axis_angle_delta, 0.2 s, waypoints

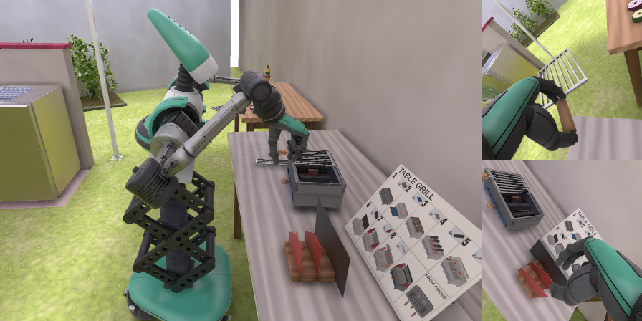R 345 -457 365, 0 0 -100, 91 42 0, 32, tips 15 23 124, 24 71 126, 6 71 125, -10 41 66, -21 40 60. L 300 611 151, -4 7 -100, 55 -83 -8, 60, tips 15 -8 124, 24 -83 125, 6 -84 125, -10 -43 56, -22 -42 51. Base. Camera 182 -1143 709, 7 89 -45, 100 -6 2

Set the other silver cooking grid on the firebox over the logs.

right position: 0.0 -0.1 0.0; thumb: 0.0 0.0 0.0; middle: 0.0 -0.1 0.0; ring: 0.0 0.0 0.0; little: 0.0 0.0 0.0
left position: 1.4 -2.1 0.6; rotation: 0.05 0.05 -1.00 7.0; gripper: 4.5; thumb: 0.4 -4.2 -1.0; index: -0.2 2.2 -0.3; middle: 0.0 2.1 -0.5; ring: 0.0 0.0 0.0; little: 0.0 0.0 0.0
base: 0.0 0.0 0.0
